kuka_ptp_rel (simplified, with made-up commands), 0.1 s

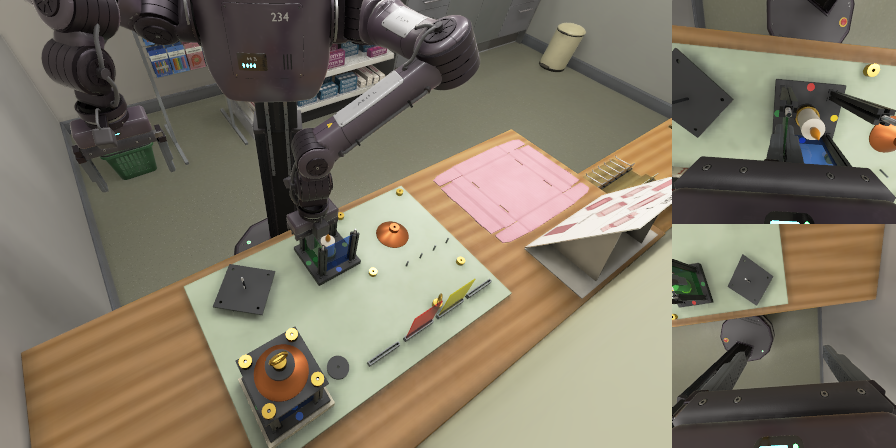R joints 149 51 -134 123 -77 30 127, 403 -250 342, 0 0 -100, 41 -91 0, 110. L joints 102 20 -126 105 -56 3 20, 421 82 109, 0 0 -100, -45 89 0, 2. Torso joints 820. Base. Camera 923 44 818, -61 11 -78, 11 99 6

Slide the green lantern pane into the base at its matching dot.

L: GRIP(19.7)
